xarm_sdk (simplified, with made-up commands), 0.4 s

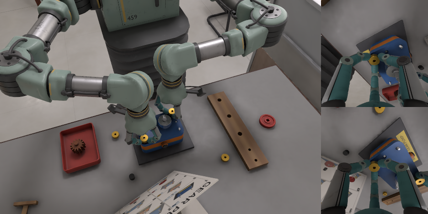R 484 -125 92, 0 0 -100, -34 94 0, 21, tips 0 -20 145, 16 8 145, -16 9 145. L 416 -6 92, 0 0 -100, 100 4 0, 20, tips 0 18 145, 16 -10 145, -16 -9 145. Base. Camera 864 -162 763, -57 15 -80, 31 95 -5
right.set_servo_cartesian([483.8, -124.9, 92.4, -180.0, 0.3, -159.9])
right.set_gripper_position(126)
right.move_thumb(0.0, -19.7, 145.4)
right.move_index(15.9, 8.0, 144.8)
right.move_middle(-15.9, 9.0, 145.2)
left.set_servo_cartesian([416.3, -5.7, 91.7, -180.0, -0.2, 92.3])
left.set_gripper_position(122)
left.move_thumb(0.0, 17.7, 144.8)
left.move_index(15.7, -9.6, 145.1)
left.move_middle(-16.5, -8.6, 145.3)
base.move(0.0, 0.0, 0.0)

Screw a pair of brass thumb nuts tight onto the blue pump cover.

right.set_servo_cartesian([483.8, -125.0, 93.0, -179.9, 0.4, -156.8])
right.set_gripper_position(139)
right.move_thumb(0.0, -20.7, 145.4)
right.move_index(17.0, 8.2, 145.0)
right.move_middle(-16.9, 9.0, 145.2)
left.set_servo_cartesian([417.2, -5.8, 92.6, -180.4, 0.0, 95.3])
left.set_gripper_position(141)
left.move_thumb(0.0, 18.8, 145.0)
left.move_index(16.8, -10.3, 145.2)
left.move_middle(-17.7, -9.3, 145.4)
base.move(-0.1, 0.0, 0.0)
